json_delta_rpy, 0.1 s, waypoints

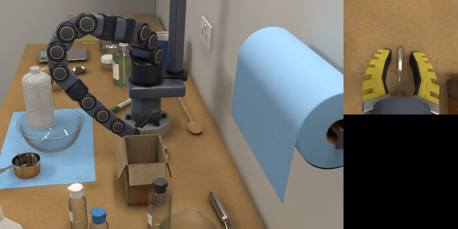R 175 31 16, 1 79 -61, 100 -1 0, 29. Camera 1265 -138 748, -87 15 -48, 16 99 3

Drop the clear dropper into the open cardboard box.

{"arm": {"position": {"x": -0.4, "y": 0.2, "z": 0.7}, "rotation": {"roll": -0.1, "pitch": -0.1, "yaw": 0.1}, "grip": 0.22}}
